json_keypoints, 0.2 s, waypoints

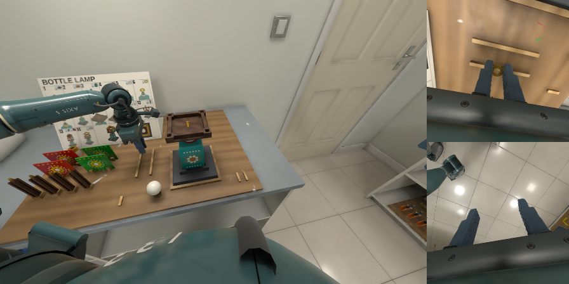R 379 -361 271, 0 1 -100, 88 -47 0, 63. L 430 363 87, 1 -1 -100, -91 -41 0, 17. Base. Head 12 43. Camera 110 17 475, 72 15 -68, 21 -98 0
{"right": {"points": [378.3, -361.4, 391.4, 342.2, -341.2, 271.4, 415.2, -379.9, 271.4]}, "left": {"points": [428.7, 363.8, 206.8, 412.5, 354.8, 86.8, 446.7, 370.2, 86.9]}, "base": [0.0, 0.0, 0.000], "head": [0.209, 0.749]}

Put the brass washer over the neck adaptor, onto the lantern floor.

{"right": {"points": [378.3, -361.6, 391.3, 342.2, -341.4, 271.4, 415.1, -380.1, 271.3]}, "left": {"points": [431.3, 337.6, 249.8, 421.8, 333.0, 129.8, 440.2, 341.3, 129.8]}, "base": [0.1, -0.2, -0.001]}
